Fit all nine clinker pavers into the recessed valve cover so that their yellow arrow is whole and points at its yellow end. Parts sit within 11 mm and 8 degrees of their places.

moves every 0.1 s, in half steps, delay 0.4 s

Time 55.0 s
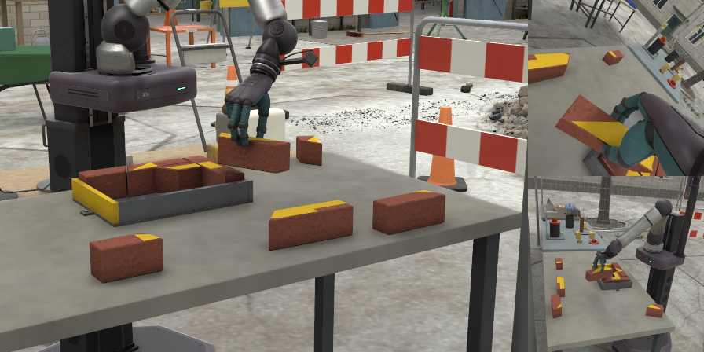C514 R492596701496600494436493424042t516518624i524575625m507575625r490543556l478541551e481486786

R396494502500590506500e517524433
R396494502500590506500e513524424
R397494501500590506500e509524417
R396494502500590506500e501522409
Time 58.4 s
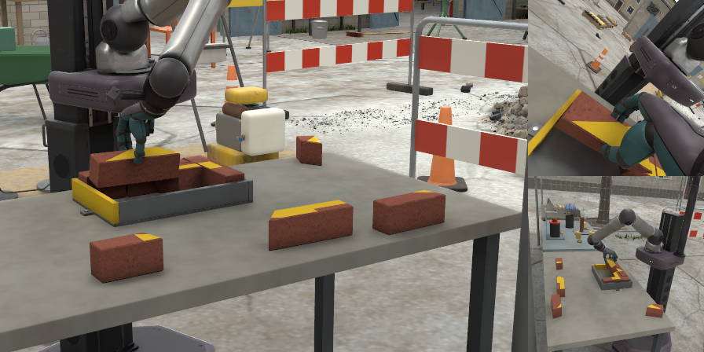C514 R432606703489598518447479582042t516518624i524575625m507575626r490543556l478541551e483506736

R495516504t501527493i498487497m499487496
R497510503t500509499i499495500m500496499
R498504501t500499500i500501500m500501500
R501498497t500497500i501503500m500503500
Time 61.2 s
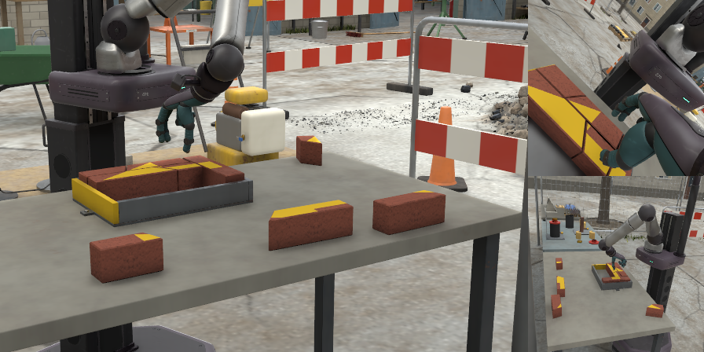C514 R455603727488599511426484566058t515510625i524583626m506583625r490541566l478539560e488495767

R609498614499462492500
R609498614499462492500
R609498614499464492500
R609500614500464494500
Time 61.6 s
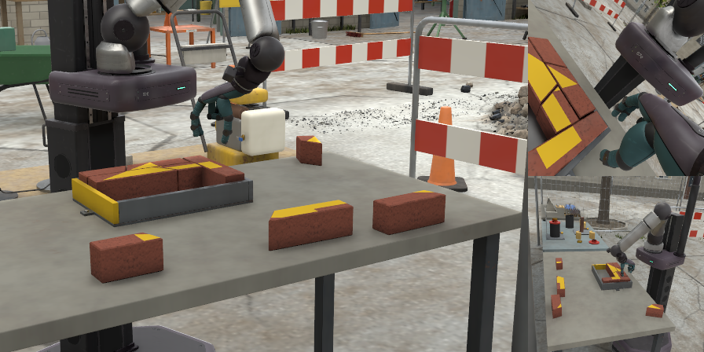C514 R473603745489599506414488549058t515510625i524583626m506583625r490541566l478539560e485490787

R611498614500462494500
R611500614500462494500
R609502614499462492500
R608512612501464491500
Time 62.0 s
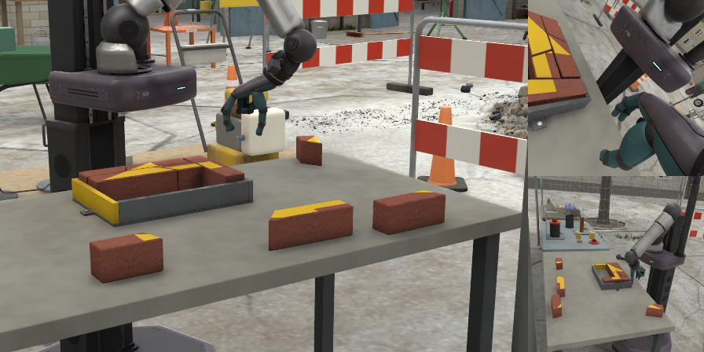C514 R492603764492600502405492529058t515510625i524583626m506583625r490541566l478539560e481490800

R606530611501464491500
R594542599502468493500
R573544577502474493500
R545532549502482495500
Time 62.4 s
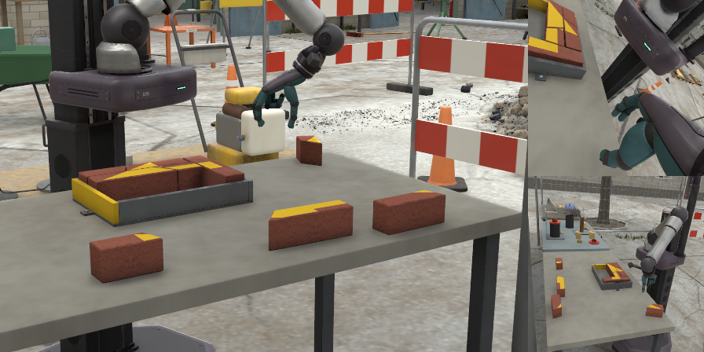C514 R511603782495600500400495508058t515510625i524583626m506583625r490541566l478539560e482495809

R522518524
hold
hold
hold
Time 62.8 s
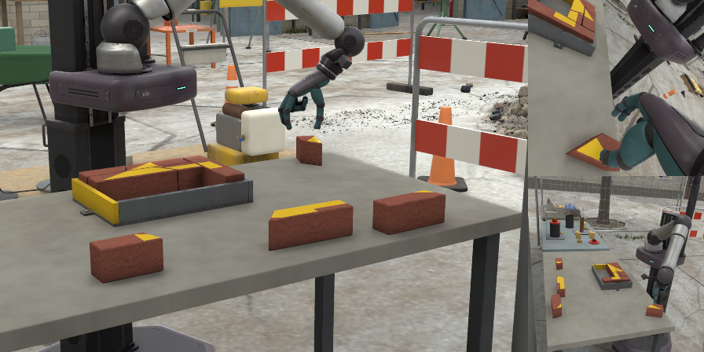C514 R527609799498600500401498489058t515510625i524583626m506583625r490541566l478539560e486505816

hold
hold
hold
hold
R497498497
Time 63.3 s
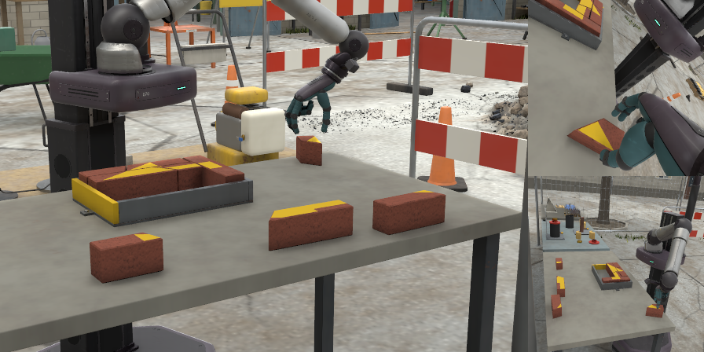C514 R531611802500600501401500485058t515510625i524583626m506583625r490541566l478539560e487508817

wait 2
R496510500
R494522500498500501500
R494534502
R494534502
R496528501
Rt500506500i500494500m500494500
R497508499t500512500i500488500m500488500
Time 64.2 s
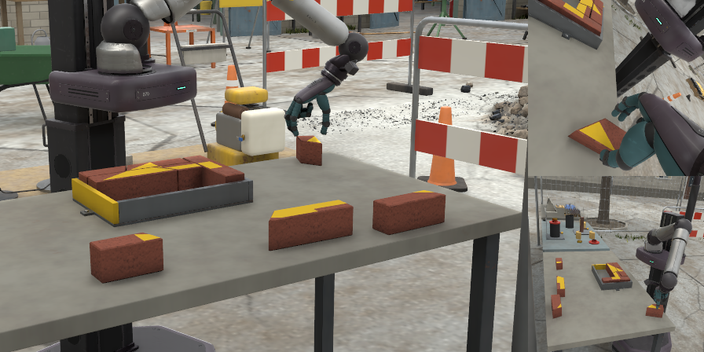C514 R530613802500600500401500485058t515510625i524583626m506583625r490541566l478539560e487509817

R497504499i500488500m500488500
Rt500511500i500501500m500501500
Rt501511498i499495499m500496498r500500498l501500499
Rt502524494i499489497m500489496r500500497l501500497
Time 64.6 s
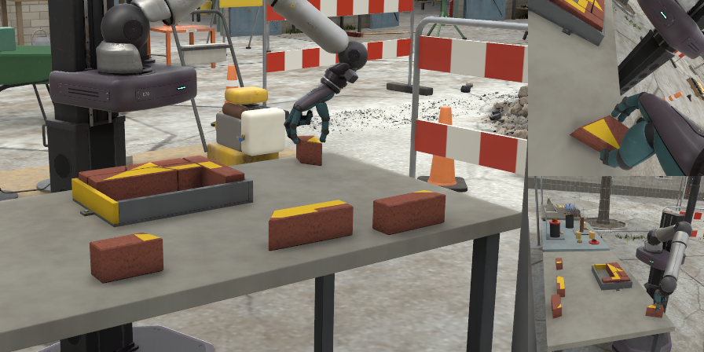C514 R530618802500600500401500485052t515513625i524580626m506580625r490541566l478539560e489512817

Rt503532489i498481495m499482494
Ri499482496r500500497l501500497
Rt503534489i498481496m499481495r500500497l501500497
Rm500482495
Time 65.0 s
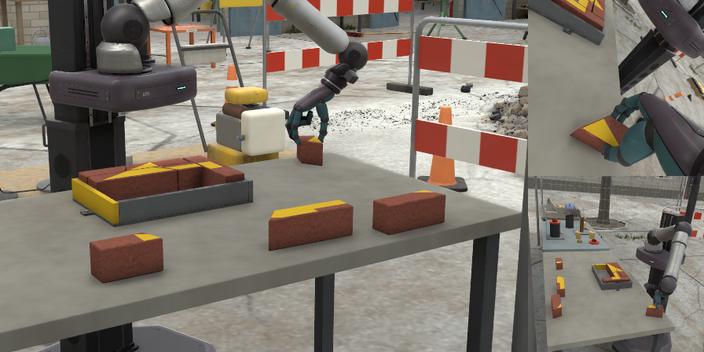C514 R530618802500600500401500485044t515519625i524577626m506577625r490541565l479539559e489512817

Rr500500497l500500498
R498494501
R497484499i499482496r499500497l500501498
R495462498500498500500
R490430491499496498500
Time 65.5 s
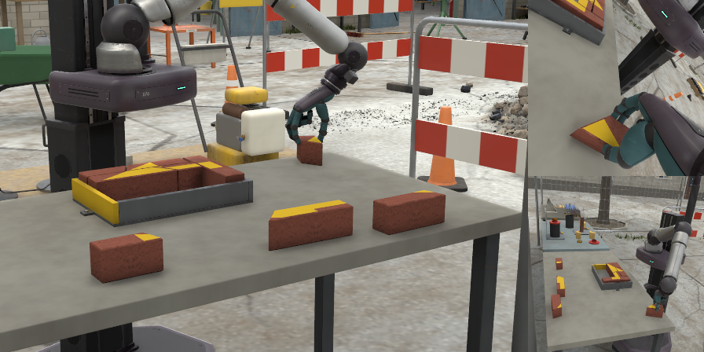C514 R530618802500600500401500485042t515519624i523575625m506575625r491540561l480539555e489512817

R476406477501488497500r500501498l500501499
R456392453501476497500
R434402429501464497500
R418422410500456496500r500502499l500501499
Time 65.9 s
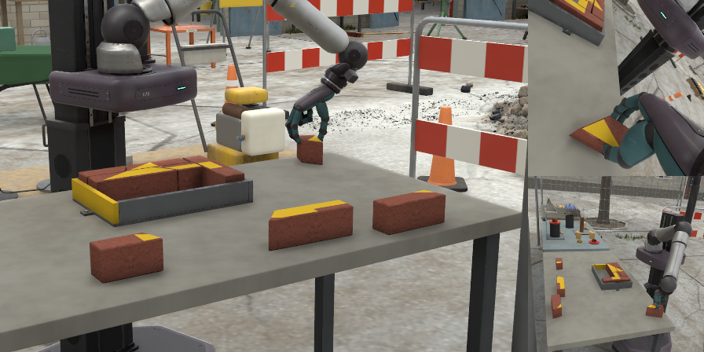C514 R530617802499600500401499485042t515518624i524575625m507576625r490540558l479540553e488511817

R407450399500450496500
R403474394500448496500
R402488392503446497500
R402494392503446497500
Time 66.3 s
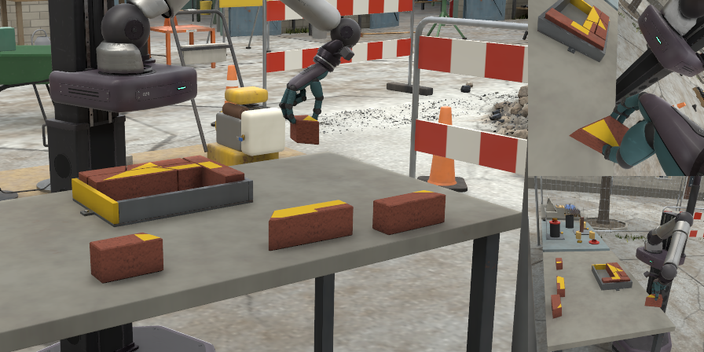C514 R525602796501600500403501474042t515518624i524575625m507576625r490541557l478541551e480497816

R402496390503446497500
R402496390503446497500
R402496390503448497500
R403496389503448497500
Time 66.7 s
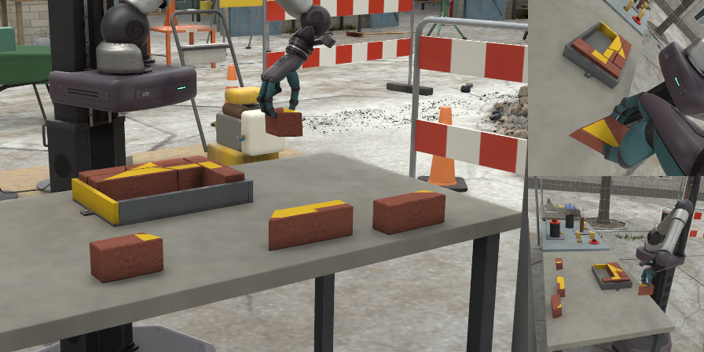C514 R510596779504600502415504448042t515518624i524575625m507576625r490543556l478542551e468483813

R404496391503446497500
R404498391503446497500t504534489
R404498391503446497500
R404498391503448497500
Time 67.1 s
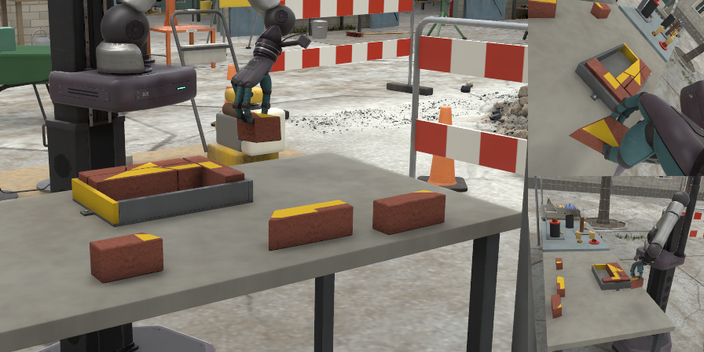C514 R494596762505600506434508425042t515519624i524575625m507576625r490543556l478542551e458474806

R404496391504446499500
R404496391504446499500
R409498398504450499500
R417498408504456499500
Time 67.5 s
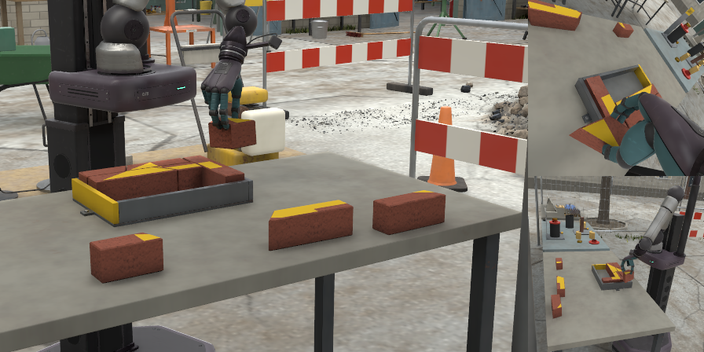C514 R479596744504599510460511409042t515519624i524575625m507576625r490543556l478542551e450467798

R424496416502460499500
R432496424502464499500
R438496430501466502500
R444496434501468502500e468496422
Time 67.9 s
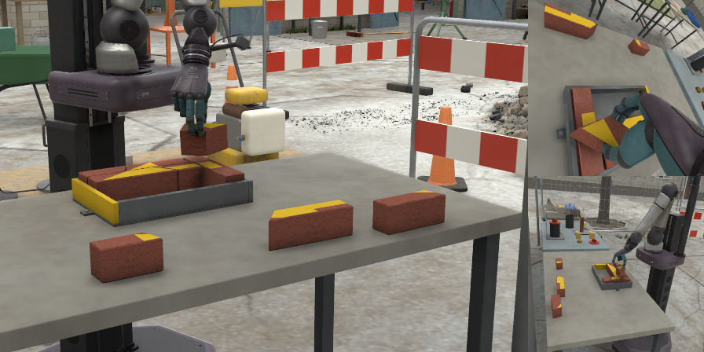C514 R464596727501599514488514402042t515519624i524575625m507576625r490543556l478542551e447464788

R446494433503468501500e473500431
R435494422503464501500e489510423
R423496412504458500500e508522411
R412500406505452502500e520534398
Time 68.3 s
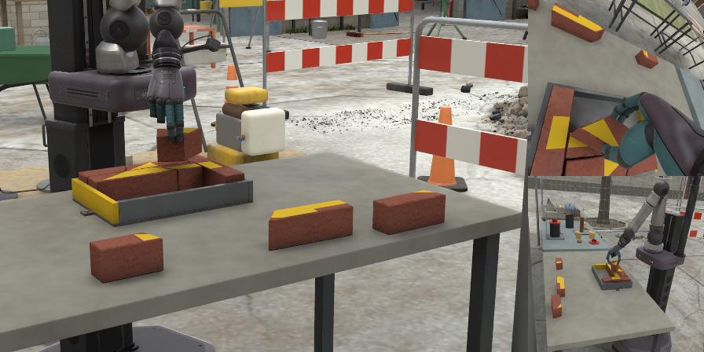C514 R452596715498599516510516402042t515519624i524575625m507576625r490543556l478542551e445463775

R413504407505452502500e522540391
R426510426505462502500e515540402
R447514447503472501500
R469512471
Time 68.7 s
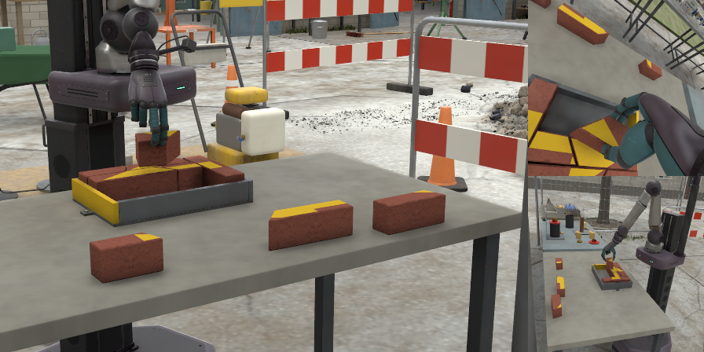C514 R443595702494599516529517406042t516519624i524575625m507576625r490543556l478542551e443464762

R487506488
hold
hold
hold
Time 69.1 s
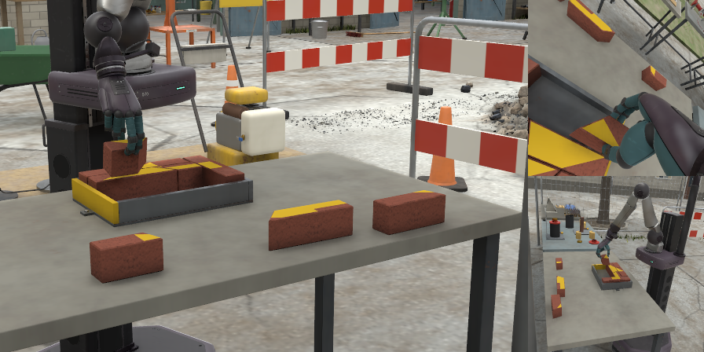C514 R430597689489598518550520416042t516519624i524575625m507576625r490543556l478542551e446470745

hold
hold
R500498504
hold
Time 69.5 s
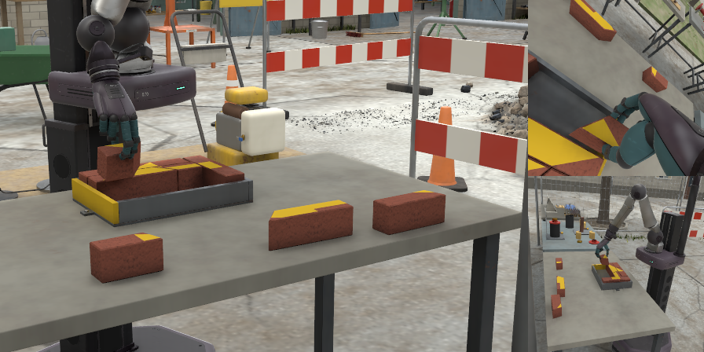C514 R428598687489598517553520418042t516519624i524575625m507576625r490543556l478542551e446471742

hold
hold
hold
R500500500
R502508499500498500500
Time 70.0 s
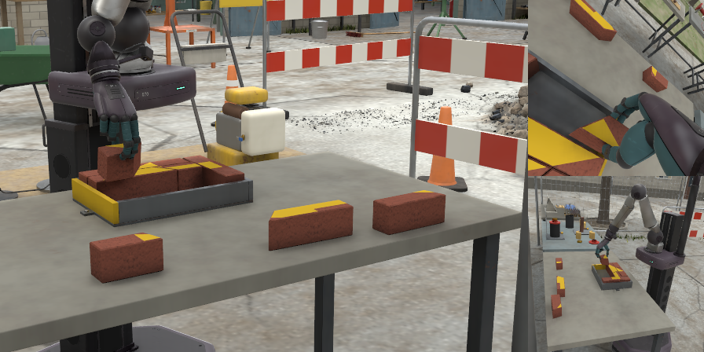C514 R428599687489598517553520417042t516519624i524575625m507576625r490543556l478542551e446471742

R502520499
R500532500
R498542501
R496548501
R497550503
R493548505
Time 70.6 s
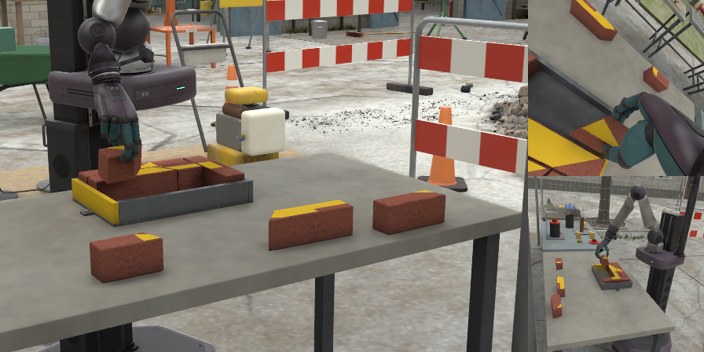C514 R429600687489598517553520418042t516519624i524575625m507576625r490543556l478542551e446472741

R493540505
R493532505
R495522504
R497516503t503526493i498486497m499486496
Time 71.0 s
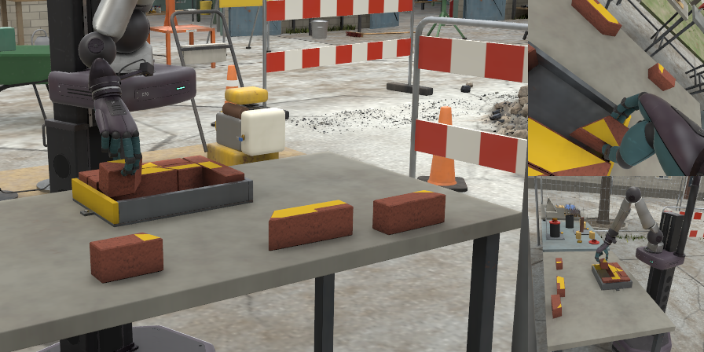C514 R429608687489598517553520418042t516519624i524575625m507576625r490543556l478542551e448477734

R496510501t501509499i499495500m500495499
R498506501t500499500i500501500m500501500
R501500497t499497500i500503500m500503500
R503496497t499496500i500505500m500505500
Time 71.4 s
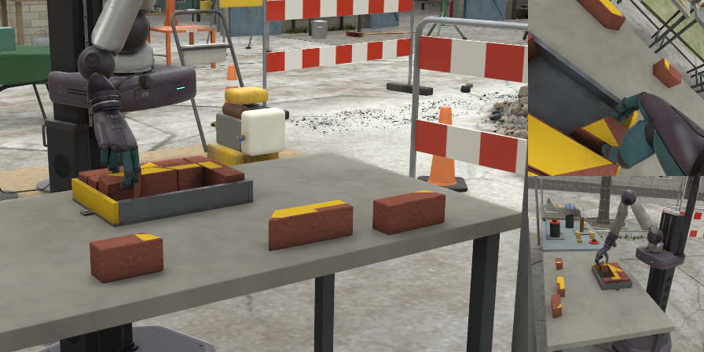C514 R428614688489598517553520418042t516519624i524575625m507576625r490543556l478542551e449482728

R505496496t499495500i500506500m500506500r500500503l500499504
R501498497i500502500m500502500r500499504l500499503
Rr500498507l501498505
Rt499502500r500499504l500500503
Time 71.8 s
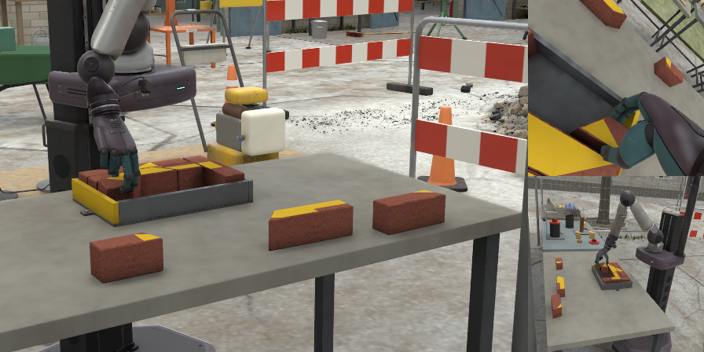C514 R428616688489598517553520418047t516516625i524577625m507577625r490543556l478542551e450483726

Rt499504499i500499500r500501503l500500503
Rt500503500r500500502l500500502
R499496503
R499488503l500500501
